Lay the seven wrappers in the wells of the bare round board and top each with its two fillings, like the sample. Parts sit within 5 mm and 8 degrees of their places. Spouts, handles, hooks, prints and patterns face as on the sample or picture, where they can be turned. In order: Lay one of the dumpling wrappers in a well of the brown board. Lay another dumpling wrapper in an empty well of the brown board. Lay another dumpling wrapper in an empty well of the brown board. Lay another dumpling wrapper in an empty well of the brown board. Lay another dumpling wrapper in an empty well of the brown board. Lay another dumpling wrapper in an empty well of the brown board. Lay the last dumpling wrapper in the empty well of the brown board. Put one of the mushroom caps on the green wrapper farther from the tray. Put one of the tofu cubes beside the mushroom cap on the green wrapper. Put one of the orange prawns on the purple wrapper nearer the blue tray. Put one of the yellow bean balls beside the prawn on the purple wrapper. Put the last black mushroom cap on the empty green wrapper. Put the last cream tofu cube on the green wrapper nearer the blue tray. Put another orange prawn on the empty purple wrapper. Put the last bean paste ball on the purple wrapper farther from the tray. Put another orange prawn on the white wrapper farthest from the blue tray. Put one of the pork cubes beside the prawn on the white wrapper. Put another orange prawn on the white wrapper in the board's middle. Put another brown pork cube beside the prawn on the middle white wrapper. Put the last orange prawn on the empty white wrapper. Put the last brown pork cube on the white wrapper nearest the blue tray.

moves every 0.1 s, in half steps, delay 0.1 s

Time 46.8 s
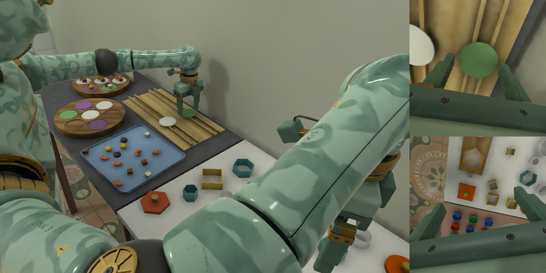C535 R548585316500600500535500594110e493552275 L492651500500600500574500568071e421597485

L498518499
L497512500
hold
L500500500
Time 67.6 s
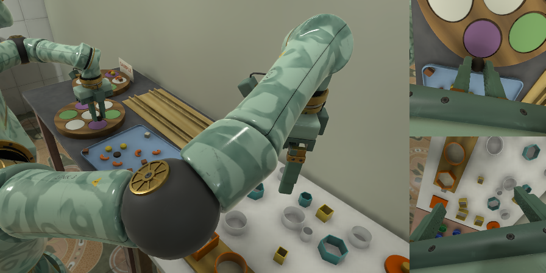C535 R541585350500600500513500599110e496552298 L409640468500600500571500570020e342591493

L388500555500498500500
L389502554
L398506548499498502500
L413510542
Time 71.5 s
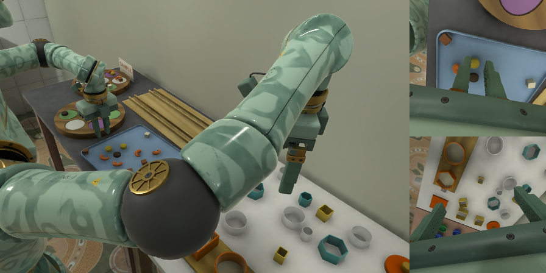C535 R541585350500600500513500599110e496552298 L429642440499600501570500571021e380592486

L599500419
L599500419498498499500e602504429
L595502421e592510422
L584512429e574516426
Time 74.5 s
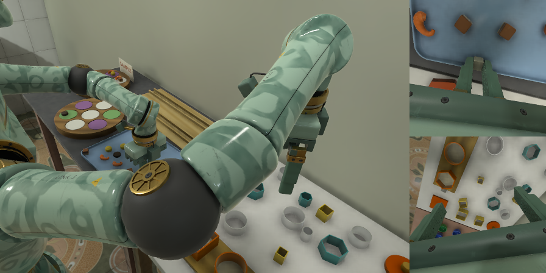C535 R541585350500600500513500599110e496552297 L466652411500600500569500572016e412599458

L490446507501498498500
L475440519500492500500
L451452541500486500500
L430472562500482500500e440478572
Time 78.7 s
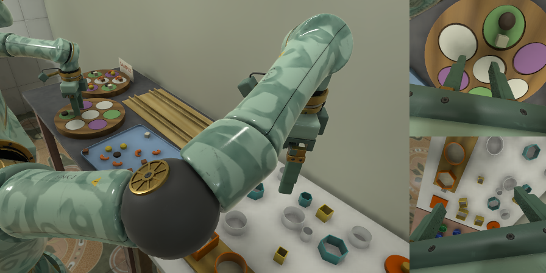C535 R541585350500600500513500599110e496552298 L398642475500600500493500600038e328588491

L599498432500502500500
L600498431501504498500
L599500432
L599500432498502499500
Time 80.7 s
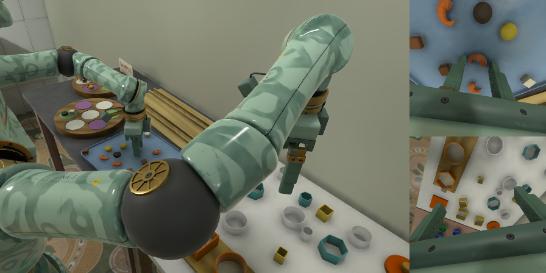C535 R541585350500600500513500599110e496552297 L453653437500600500499500600038e394595478

L500508500
L498502499
hold
L498500499
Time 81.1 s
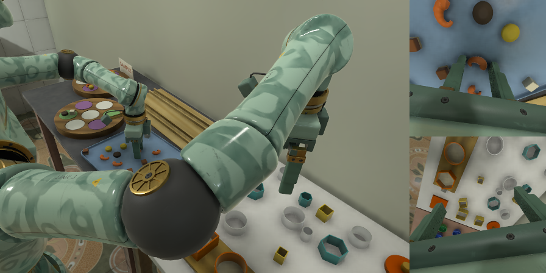C535 R541585350500600500513500599110e496552297 L453654437500600500498500600038e394596477

L500500500500502500497
hold
L498498499500500500497
L498498499
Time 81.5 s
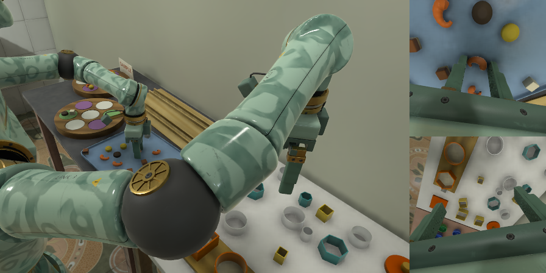C535 R541585350500600500513500599110e496552298 L453654437500600500499500600032e394597477

L500498500501500498497
hold
hold
hold
L498482499
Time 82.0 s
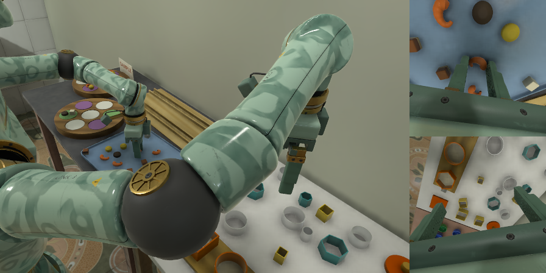C535 R541585350500600500513500599110e496552298 L454654437500600500499500600029e394596477

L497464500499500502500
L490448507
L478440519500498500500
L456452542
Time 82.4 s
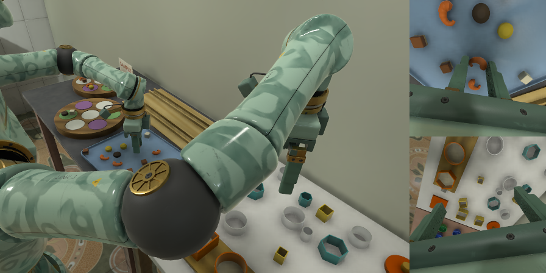C535 R541585350500600500513500599110e496552298 L452646438500600500499500600029e392589480

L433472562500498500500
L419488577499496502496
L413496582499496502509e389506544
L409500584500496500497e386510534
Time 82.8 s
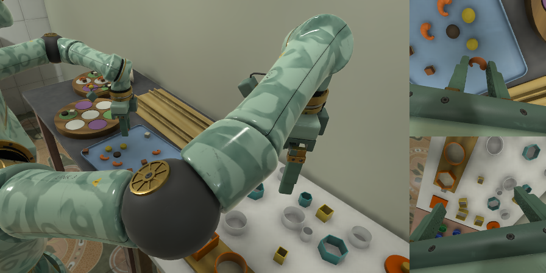C535 R541585350500600500513500599110e496552298 L438641452500600500496500600028e372587490

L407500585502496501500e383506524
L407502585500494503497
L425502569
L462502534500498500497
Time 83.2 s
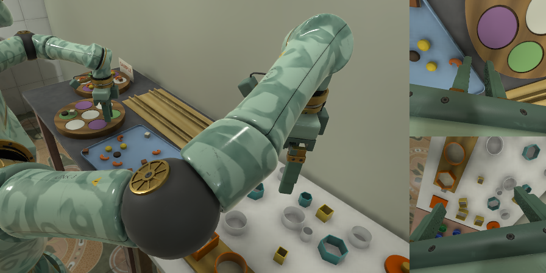C535 R540585350500600500513500599110e496552297 L419641470500600500493500600022e349588493

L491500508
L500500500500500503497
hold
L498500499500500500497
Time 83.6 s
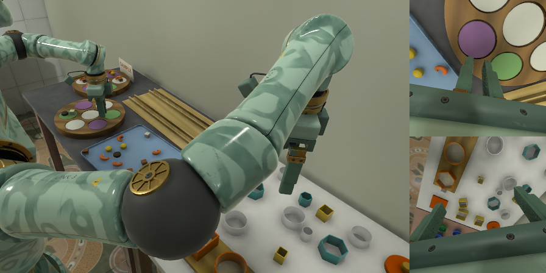C535 R541585350500600500513500599110e496552297 L417641472500600500493500600016e347588493

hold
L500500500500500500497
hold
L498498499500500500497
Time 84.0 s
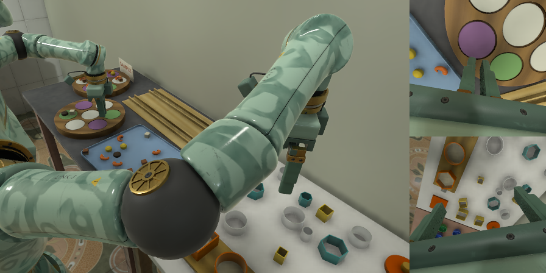C535 R541585350500600500513500599110e496552297 L417641473500600499493501600009e347588493

L498498499
L510502490500506500533
L545508461500522500500
L578518434500538500500
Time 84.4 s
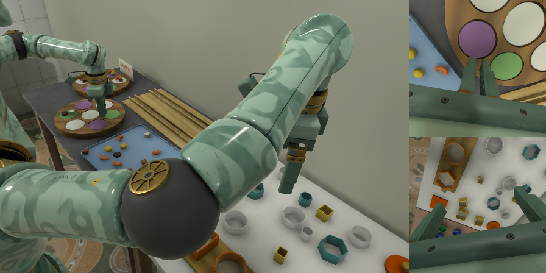C535 R540584350500600500513500599110e496552297 L418641471500600499496501600035e353589493

L589534422503542500500
L576540433501536498500
L542524461
L512506487500506497500
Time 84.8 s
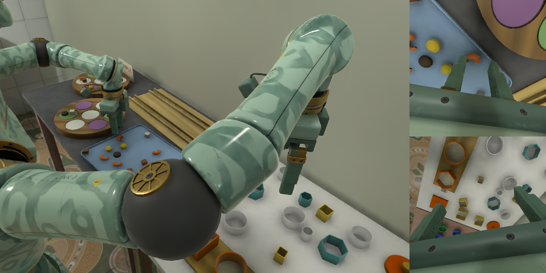C535 R541585350500600500513500599110e496552297 L435648456499600500523500597035e372594489

hold
L500498500500500500500
L500498500
hold
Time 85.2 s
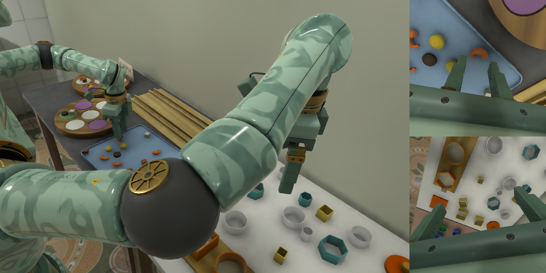C535 R541585350500600500513500599110e496552297 L436648456500600500524500597035e372594489

L497500500500504500497
L497502500500514500496
L494506501500522500500
L494512501501520498503
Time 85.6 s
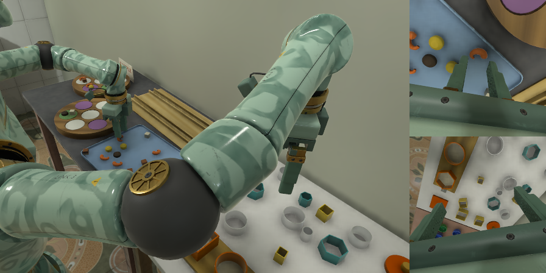C535 R541585350500600500513500599110e496552297 L435649456500600500531500595031e371595489

L496518499501514498500
L498520499
L500520500500502500500
L498516499
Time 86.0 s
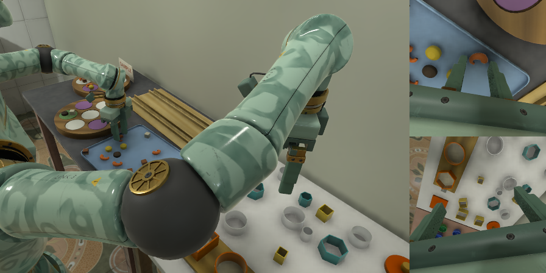C535 R541585350500600500513500599110e496552297 L435653456500600500539499592034e371598489

L497510500
hold
hold
L500498500500500500497
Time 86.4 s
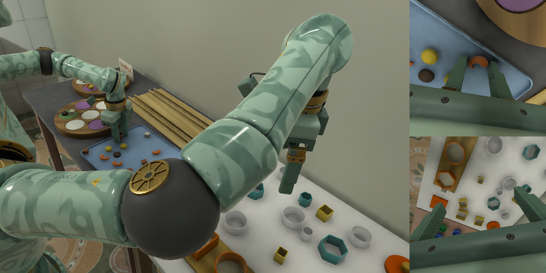C535 R541585350500600500513500599110e496552297 L435655456500600500539500592034e370599489

L500498500500500500496
hold
L498498499500500500497
hold
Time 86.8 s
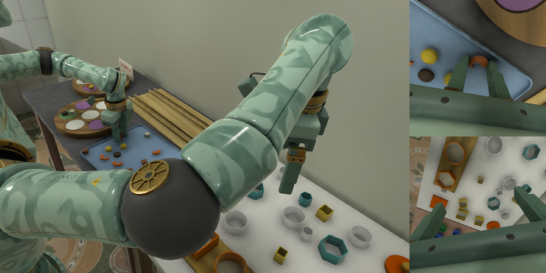C535 R541585350500600500513500599110e496552297 L435655456500600500539500592029e370599489

hold
L500500500500500500497
hold
hold
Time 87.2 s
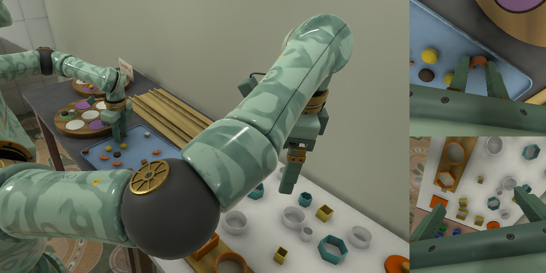C535 R541585350500600500513500599110e496552297 L435655456500600500539500592024e370599489

L498500499500500500497
hold
hold
L500498500500500500516
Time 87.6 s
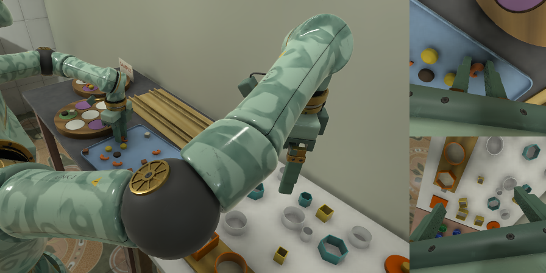C535 R541585350500600500513500599110e496552297 L435655456500600500539500592022e370599489

hold
L498492499
L498484499500498500500
L501478498500488500500
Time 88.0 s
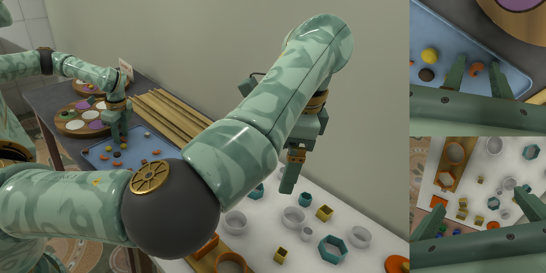C535 R541585350500600500513500599110e496552297 L435654456500600500539500592038e370598489

L503476500500474500500
L507478500500454500500e507482500
L511482498500434500500
L514490498500422500500
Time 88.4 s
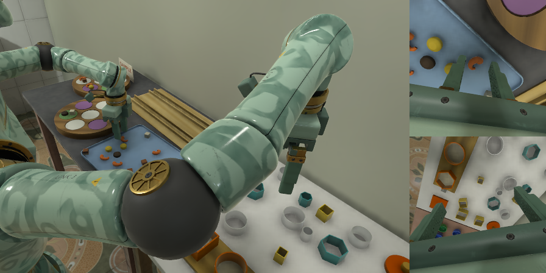C535 R541585350500600500513500599110e496552297 L436649456500600500514500599038e372593489

L513496500500420500500
L510498500500432500500
L507498500500452500500
L503500500500474500500
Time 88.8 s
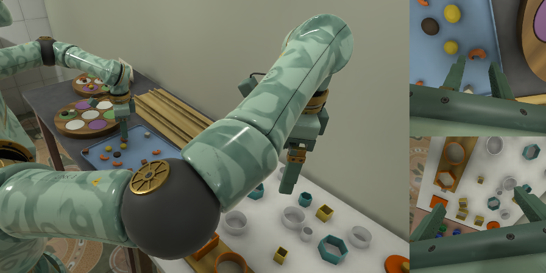C535 R541585350500600500513500599110e496552297 L438648456499600500462500592038e375589489

hold
hold
L494502498501482498500
L491506496501464498500
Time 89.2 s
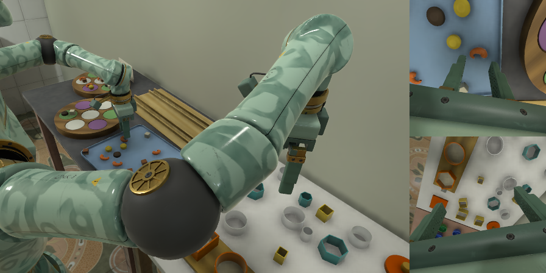C535 R541585350500600500513500599110e496552297 L439648456500600500453500588038e375589489

L492512497500466500500
L495516496498476499500
L497520498500488500500
L498522499500496500500
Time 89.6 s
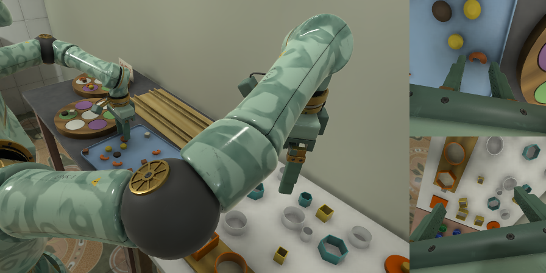C535 R541585350500600500513500599110e496552297 L437652455500600500435500576038e374589489

L498518499
L500512500
hold
L498500499
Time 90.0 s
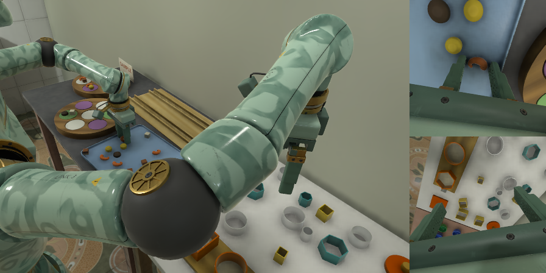C535 R541585350500600500513500599110e496552297 L437655455500600500434500575038e374591489

hold
hold
L500500500
hold
L500500500
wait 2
L500498500500500500497
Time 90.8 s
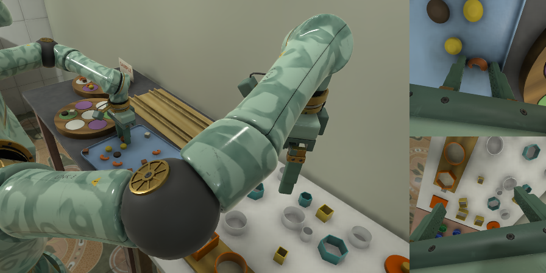C535 R541585350500600500513500599110e496552297 L437655455500600500434500576038e374591489

L500496500
L498496499500500500497e500504500
L498498499e497508500
L497500500500500500497
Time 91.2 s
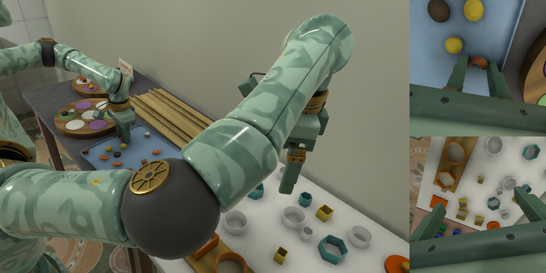C535 R541585350500600500513500599110e496552297 L437655455500600500434500575032e374592489

hold
hold
hold
L500482500
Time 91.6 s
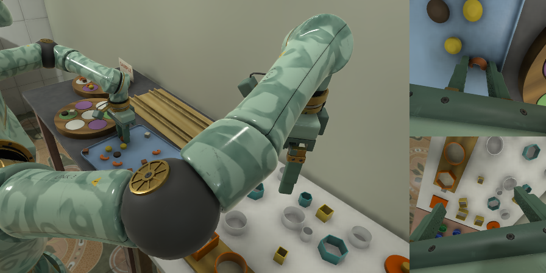C535 R541585350500600500513500599110e496552297 L437655455500600500434500575029e374592489

L499462502
L490444507501504498497
L477438517500510500509
L453452539500516500500
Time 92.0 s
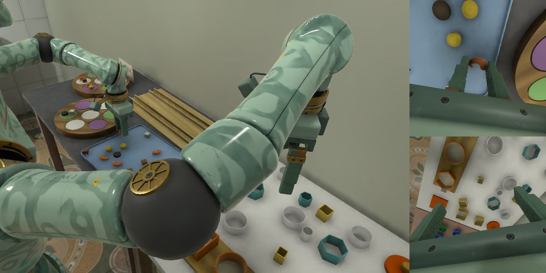C535 R541585350500600500513500599110e496552297 L435644457501600500437500578028e371586490

L430472562500522500497
L413488577499530502509
L407496583500534503500
L404500583502534501497
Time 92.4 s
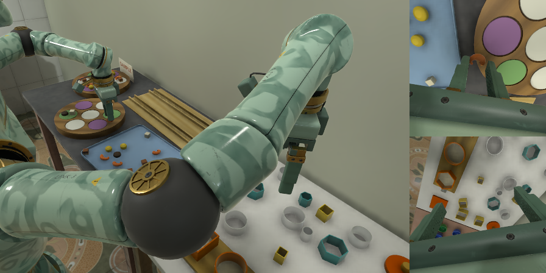C535 R541585350500600500513500599110e496552297 L418641473501600500454501589027e349585494

L403502585502534501496
L404502583502534501500
L440500552499522502497
L478500519
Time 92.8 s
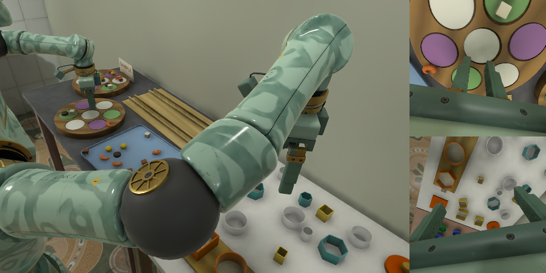C535 R540584350500600500513500599110e496552297 L401641488501600500475501597020e328586491

L499500502502500501497
hold
L498500499500500500497
hold
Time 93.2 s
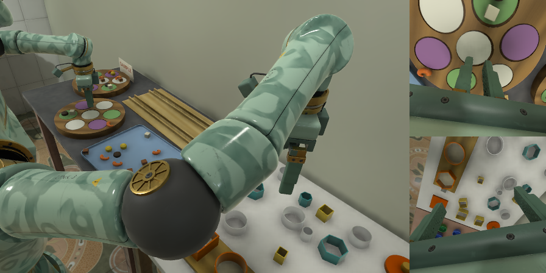C535 R540585350500600500513500599110e496552297 L400641488500600500475500597014e328586491

L501500498500500500497
hold
L500498500500500500497
hold
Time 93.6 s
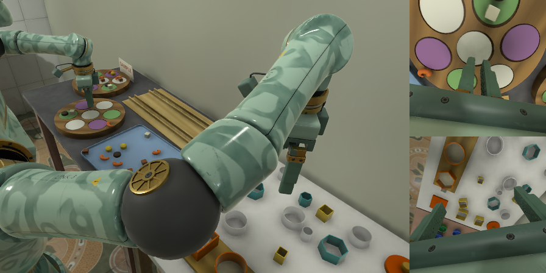C535 R541585350500600500513500599110e496552297 L401641488500600500475500597006e328586491

L498500499500500500497
hold
hold
L495500504500502500500
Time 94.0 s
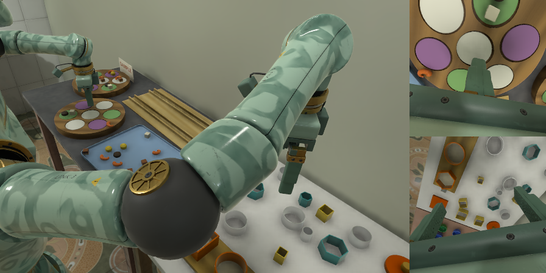C535 R541585350500600500513500599110e496552297 L401641488500600500476500597000e328586491

L487500510500504500500
L475504523500510500500
L457506537500516500500
L445508546500520500500
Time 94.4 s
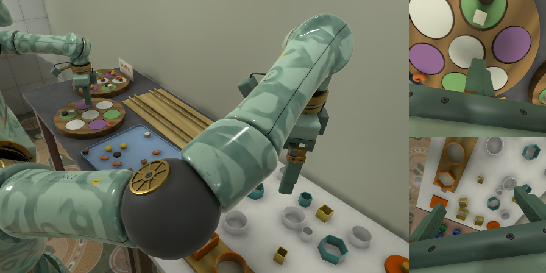C535 R541585350500600500513500599110e496552297 L395642493500600500483500598000e323587489

L442510549500522500500
L453508542502518501500
L469506527502510501500
L485502513500506500500
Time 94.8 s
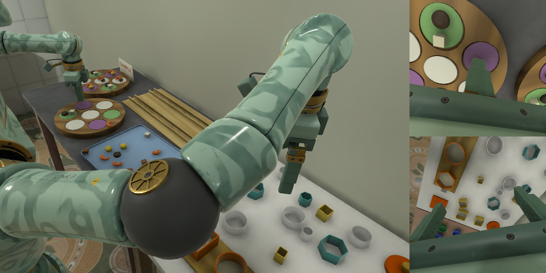C535 R540585350500600500513500599110e496552297 L386644502500600500495500600000e315587486

hold
hold
hold
hold
L511498488502492501538
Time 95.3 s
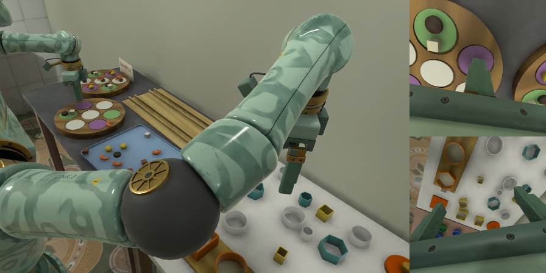C535 R541585350500600500513500599110e496552297 L385644503500600500497500600000e315586486

L527498475503484500500
L541496463501478498500
L551496453500472500500
L564496443500466500500
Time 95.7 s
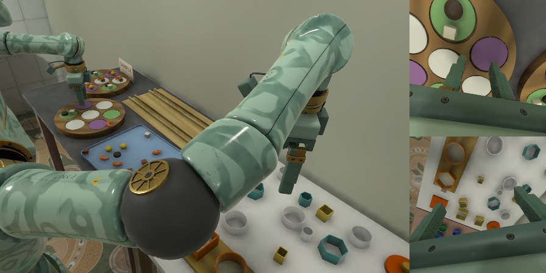C535 R540585350500600500513500599110e496552297 L393643495500600501481499598038e321587489

L572494434500462500500
L581496426498460499500
L585496424498460499500
L579498429500464500500
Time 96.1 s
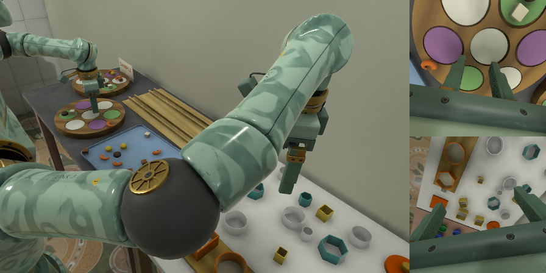C535 R541585350500600500513500599110e496552297 L410643480500600500453500588038e339587493

L567500438500468500500
L551502453498474499500
L534502468500482497500
L518500483
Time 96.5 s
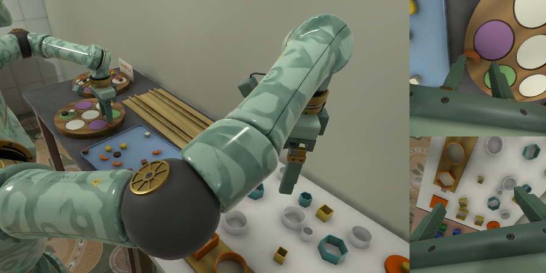C535 R541585350500600500513500599110e496552297 L422643470500600500437499578038e354586493

hold
hold
hold
L497510500
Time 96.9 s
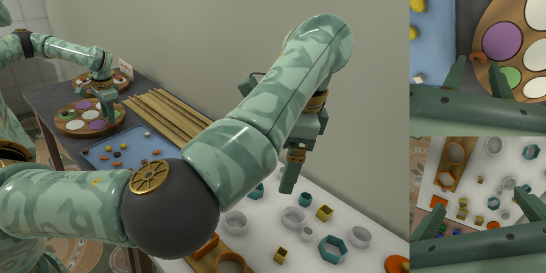C535 R541585350500600500513500599110e496552297 L422643469500600500437500577038e354586493

L498520503499502502500
L499524502
L500522500
L498516499
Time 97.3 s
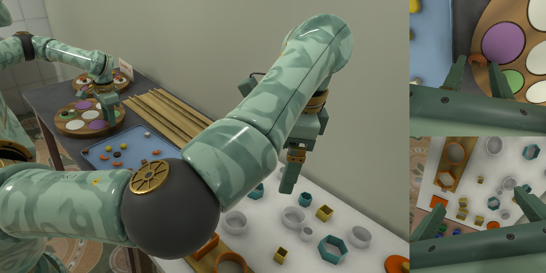C535 R541585350500600500513500599110e496552297 L422648469499600500437500578038e354589493

L497510500
hold
L500500500
L500500500500500500497
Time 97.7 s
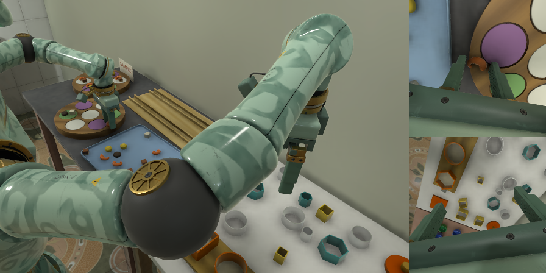C535 R541585350500600500513500599110e496552297 L422649469500600500437500578038e354590493

L500500500500500500496
hold
L498498499500500500497
hold
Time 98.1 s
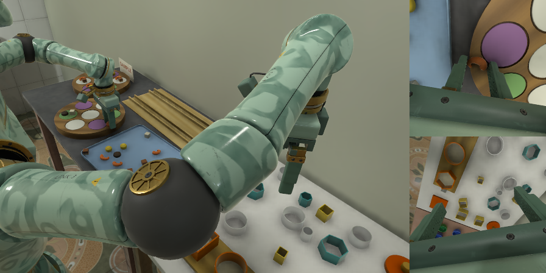C535 R541585350500600500513500599110e496552297 L422650469499600500437500578031e354590493

L498498499501500498497
hold
hold
hold
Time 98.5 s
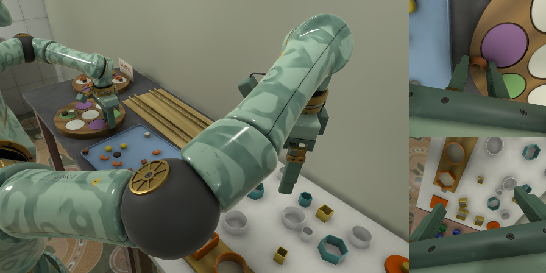C535 R541585350500600500513500599110e496552297 L422649469500600500437500578028e354590493

hold
L500496500
L498494499500502500500
L493494500500508500500
L487496500500514500500
L488498499
